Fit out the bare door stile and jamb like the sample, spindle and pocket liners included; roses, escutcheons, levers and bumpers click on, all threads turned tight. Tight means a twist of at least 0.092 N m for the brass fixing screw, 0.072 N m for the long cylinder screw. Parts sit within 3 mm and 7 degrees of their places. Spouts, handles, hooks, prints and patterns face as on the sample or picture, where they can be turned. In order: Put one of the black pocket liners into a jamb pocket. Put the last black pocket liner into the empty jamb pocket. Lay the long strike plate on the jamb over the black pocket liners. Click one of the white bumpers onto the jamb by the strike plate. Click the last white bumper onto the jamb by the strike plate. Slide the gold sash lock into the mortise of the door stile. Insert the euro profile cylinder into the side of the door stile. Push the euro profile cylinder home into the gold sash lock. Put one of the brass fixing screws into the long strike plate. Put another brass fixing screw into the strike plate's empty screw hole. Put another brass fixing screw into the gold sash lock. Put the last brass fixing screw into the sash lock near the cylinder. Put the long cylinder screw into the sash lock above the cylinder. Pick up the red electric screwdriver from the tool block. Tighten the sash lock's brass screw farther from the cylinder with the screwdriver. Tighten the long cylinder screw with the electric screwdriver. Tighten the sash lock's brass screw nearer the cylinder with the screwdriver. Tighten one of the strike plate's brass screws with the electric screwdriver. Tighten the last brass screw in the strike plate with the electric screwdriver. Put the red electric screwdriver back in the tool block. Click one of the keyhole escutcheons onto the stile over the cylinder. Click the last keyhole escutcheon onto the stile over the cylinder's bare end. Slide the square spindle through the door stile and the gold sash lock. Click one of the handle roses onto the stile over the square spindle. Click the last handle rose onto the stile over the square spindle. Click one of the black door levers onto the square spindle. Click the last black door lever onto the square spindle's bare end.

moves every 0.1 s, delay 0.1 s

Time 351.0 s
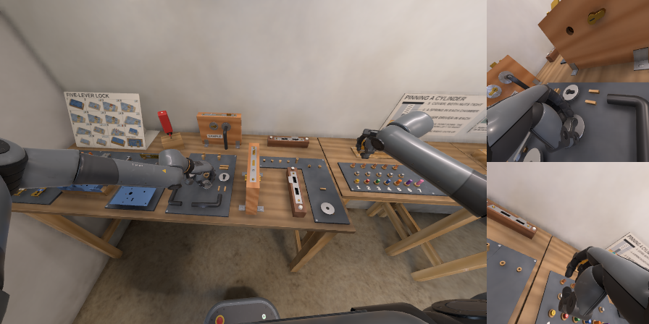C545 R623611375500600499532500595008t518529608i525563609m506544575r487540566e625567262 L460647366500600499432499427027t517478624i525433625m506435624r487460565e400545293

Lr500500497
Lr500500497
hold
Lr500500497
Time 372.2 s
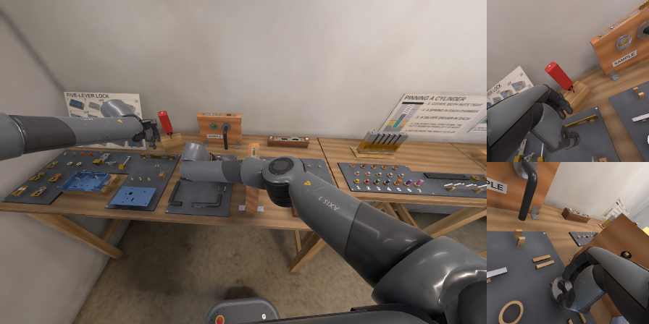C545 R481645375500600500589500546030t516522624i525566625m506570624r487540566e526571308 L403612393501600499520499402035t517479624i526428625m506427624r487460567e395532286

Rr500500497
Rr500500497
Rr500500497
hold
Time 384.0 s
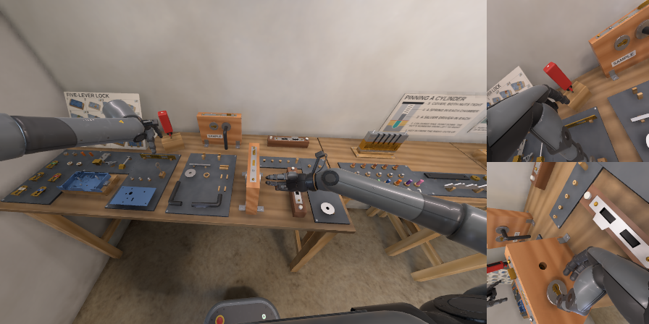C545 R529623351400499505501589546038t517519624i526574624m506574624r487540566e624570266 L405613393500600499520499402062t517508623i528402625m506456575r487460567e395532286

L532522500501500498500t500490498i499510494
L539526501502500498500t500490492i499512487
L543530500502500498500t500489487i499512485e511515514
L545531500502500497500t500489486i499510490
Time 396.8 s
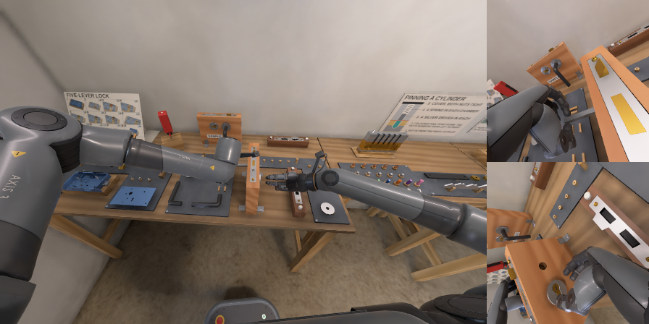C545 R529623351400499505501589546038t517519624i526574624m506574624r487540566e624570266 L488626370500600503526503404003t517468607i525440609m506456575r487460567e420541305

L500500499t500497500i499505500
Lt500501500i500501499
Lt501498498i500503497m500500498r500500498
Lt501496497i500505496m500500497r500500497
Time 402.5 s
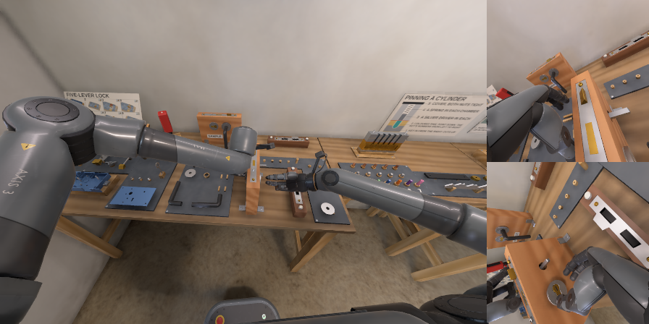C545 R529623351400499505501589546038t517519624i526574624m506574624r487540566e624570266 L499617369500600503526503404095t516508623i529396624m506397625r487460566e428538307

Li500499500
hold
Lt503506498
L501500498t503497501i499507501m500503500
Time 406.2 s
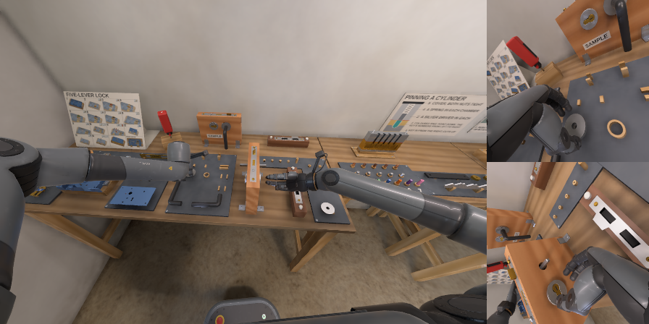C545 R529622351400499505501589546038t517519624i526574624m506574624r487540566e624570266 L437643380500600499548499412050t516486624i527420625m506420625r487460567e403548295

L500503500
hold
hold
Lt500497500i500503500m500503500
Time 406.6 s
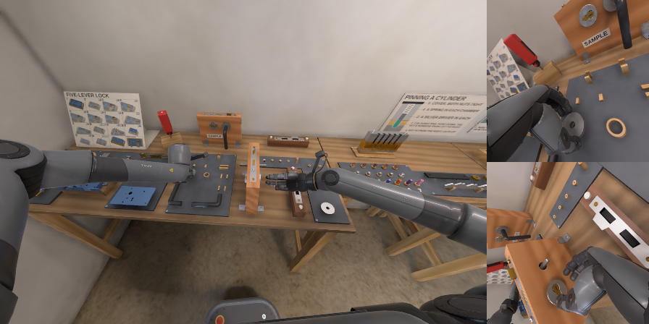C545 R529622351400499505501589546038t517519624i526574624m506574624r487540566e624570266 L437644380500600499548499412050t516486624i527420625m506420625r487460567e403549295

L500500499t500495500i500505500m500505500
Lm500505500
Lt500496500i500505500m500505500
Lt500496500i500505500m500505500
Lt500496500i500505500m500505500
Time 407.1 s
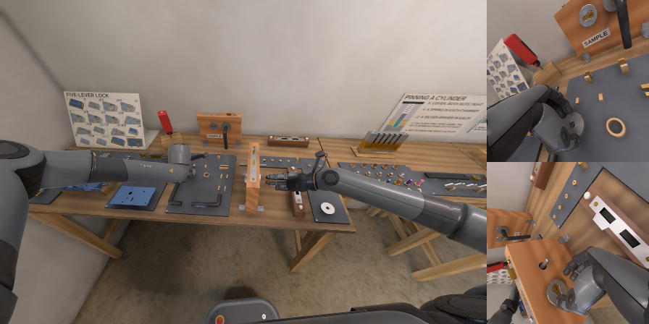C545 R529622351400499505501589546038t517519624i526574624m506574624r487540566e624570266 L437644380500600499548499412040t517482624i526425625m506425625r487460567e403549295

L500500500t500496500i500505500m500505500
Lt500496500i500505500m500500499
Lt500495500i499505500
Lt500495500i499506500
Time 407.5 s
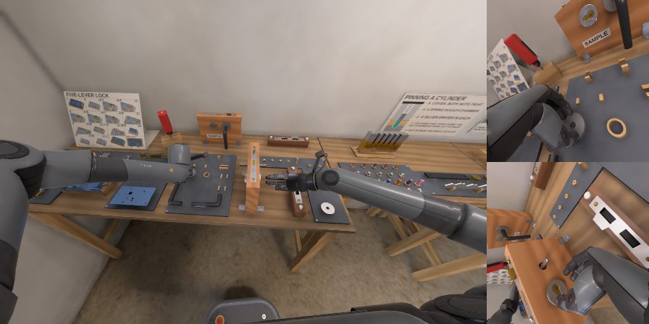C545 R529622351400499505501589546038t517519624i526574624m506574624r487540566e624570266 L437644380500600499548499412032t517478624i526431625m506428625r487460567e403549295

Lt500495500i499506500
Lt501497499i500503499m500501500r500500499
Lt501491498i500506498m500504500r500500498
Lt502485496i499509497m500506499r500500497
Lt502484495i499510497m500506498r500500497
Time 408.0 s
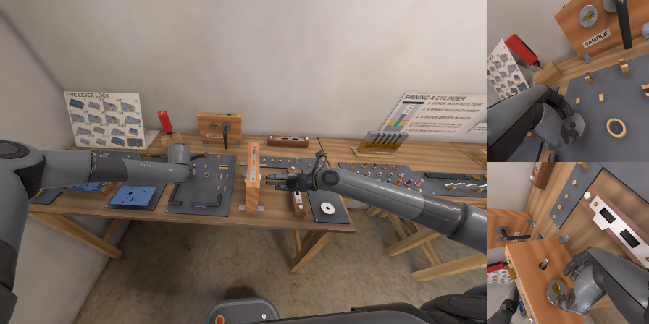C545 R529622351400499505501589546038t517519624i526574624m506574624r487540566e624570266 L437644380500600499548499412029t516475624i525432625m506428624r487460567e403549295

Lt502484496r500500497
Lr500500497
Lr500500497
Lr500500497
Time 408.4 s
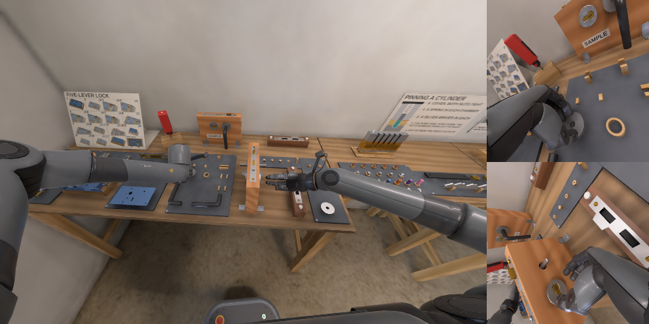C545 R529622351400499505501589546038t517519624i526574624m506574624r487540566e624570266 L437644380500600499548499412025t516474623i526430625m506434622r487460563e403549295

hold
Lr500499497
hold
hold
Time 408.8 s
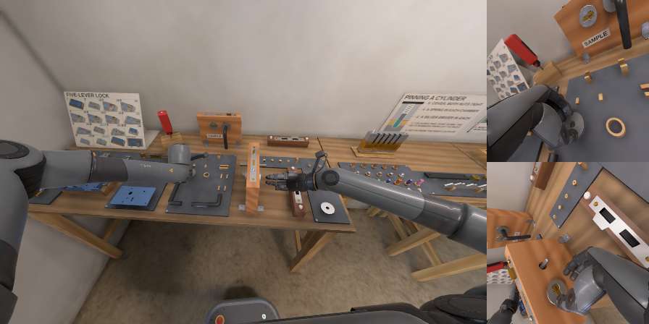C545 R529622351400499505501589546038t517519624i526574624m506574624r487540566e624570266 L437644380500600499548499412025t516474623i526430625m506434622r487459559e403549295

L500496501r500499498
L500491501
L500486501e499489499
L500483500
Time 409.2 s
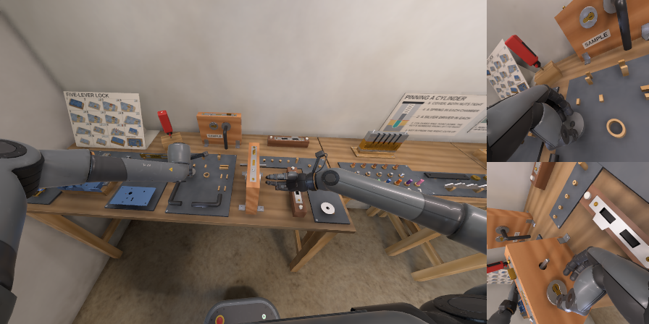C545 R529622351400499505501589546038t517519624i526574624m506574624r487540566e624570266 L437643380500600499548499412025t516473623i526430625m506434622r487458557e402548295

L501480499499499497500
L503482498498498493500
L505487500497497489500
L507494499495496485500
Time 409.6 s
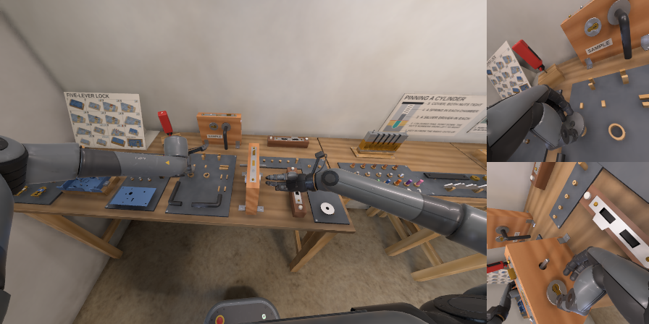C545 R529623351400499505501589546038t517519624i526574624m506574624r487540566e624570266 L438636380505600498549496413024t516473623i526430625m506434622r486458556e400544293

L508497498494496483500
L508497498495496483500
L509497498495496483500
L509497498495496483500e497498497
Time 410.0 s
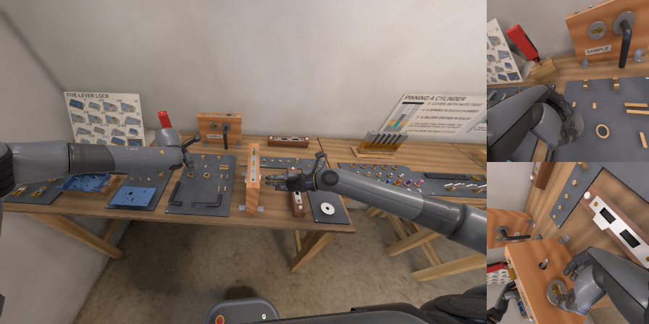C545 R529623351400499505501589546038t517519624i526574624m506574624r487540566e624570266 L442634379528596492551478417024t516473623i526430625m506434622r486458556e398544291

L508497498495496484500
L509497498494495484500
L509498498494495483500
L509498498495496483500
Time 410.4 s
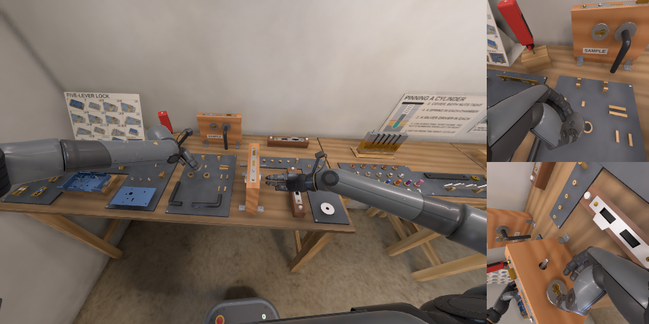C545 R529623351400499505501589546038t517519624i526574624m506574624r487540566e624570266 L447633378551585487549459423024t516473623i526430625m506434622r486458556e397544290

L508499497495496483500
L508498498495496483500
L509498498495496483500
L510499497494496484500
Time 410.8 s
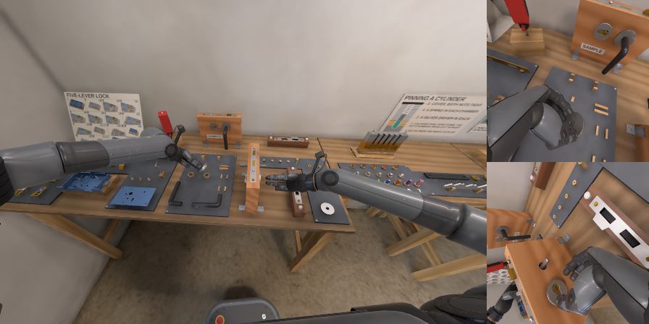C545 R529623351400499505501589546038t517519624i526574624m506574624r487540566e624570266 L452631377572568485540442429024t516473623i526430625m506434622r486458556e395548289

L510499497494496484500
L511498497495496483500
L514498496495496483500
L518497495495496483500
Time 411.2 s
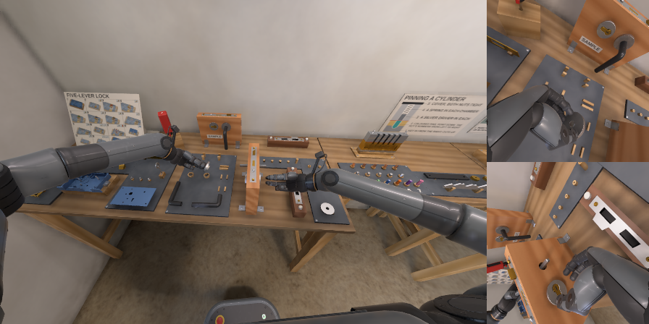C545 R529623351400499505501589546038t517519624i526574624m506574624r487540566e624570266 L457630376587547486528428437024t516473623i526430625m506434622r486458556e394554287

L524495494495496483500e500512498
L529493493494496483500e501511499
L534492492494496483500e503512501
L537492491495496484500
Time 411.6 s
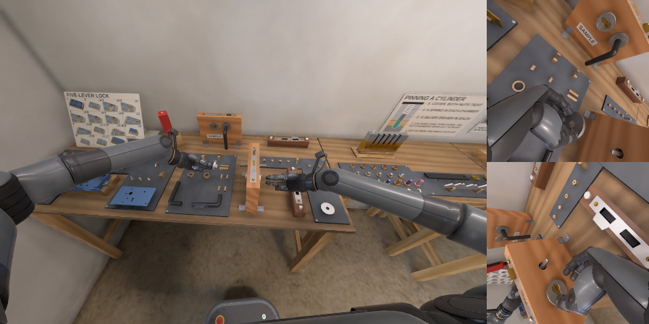C545 R529623351400499505501589546038t517519624i526574624m506574624r487540566e624570266 L467627374597522489513418444024t516473623i526429625m506434622r486458556e394560287

L538493491496496487500
L535495493497497490500
L526496496498499494500
L516499498
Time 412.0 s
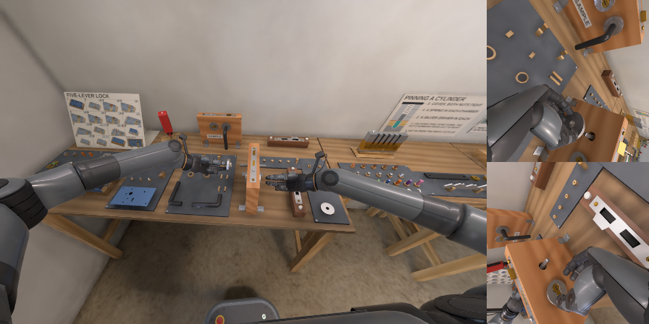C545 R529623351400499505501589546038t517519624i526574624m506574624r487540566e624570266 L483623371600502494499414450024t516473623i526429625m506434622r486458556e396565287

L509500499
L504500499
hold
L500500500
